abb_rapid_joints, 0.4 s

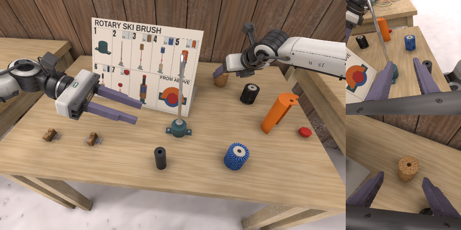R joints 93 27 -106 69 -107 42 -141, 733 -148 95, 63 17 -76, 26 -97 0, 87. L joints 69 68 -81 100 -30 58 94, 436 142 158, -1 -93 -37, -100 1 0, 45. Torso joints 260. Camera 148 8 486, 66 7 -75, 11 -99 0
T_ROB_R: MoveAbsJ [93.0,27.4,-106.0,69.0,-106.8,42.1,-141.5], vmax, fine, tool0;
T_ROB_R: g_MoveTo 86.6;
T_ROB_L: MoveAbsJ [69.5,68.3,-80.6,100.3,-30.0,57.7,94.3], vmax, fine, tool0;
T_ROB_L: g_MoveTo 44.6;
Set_torso [259.9];

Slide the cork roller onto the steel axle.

T_ROB_R: MoveAbsJ [91.7,25.1,-104.8,62.5,-103.1,41.4,-147.4], vmax, fine, tool0;
T_ROB_L: MoveAbsJ [69.5,68.3,-80.6,100.2,-30.0,57.7,94.3], vmax, fine, tool0;
